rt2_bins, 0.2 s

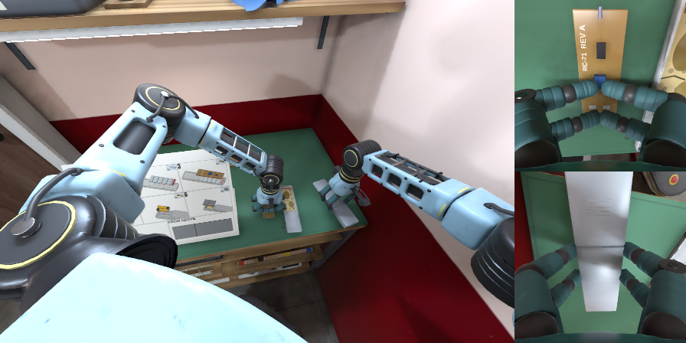R 545 -10 62, 0 0 -100, -79 61 0, 42, tips 18 -29 130, 19 29 131, -19 29 131, -19 -29 131. L 429 183 -1, 0 0 -100, 57 -82 0, 2, tips 19 9 109, 19 -10 109, -19 -6 108, -19 6 108. Base. Head 31 50. Camera 120 41 626, 54 33 -77, 52 -85 0

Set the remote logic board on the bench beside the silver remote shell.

0 128 128 128 128 128 128 194 128 128 128 128 128 128 128 128 128 128 128 128 128 128 130 128 128 128 255 128 128 128 128 127 129 128 128 128 128 128 128 128 128 128 128 128
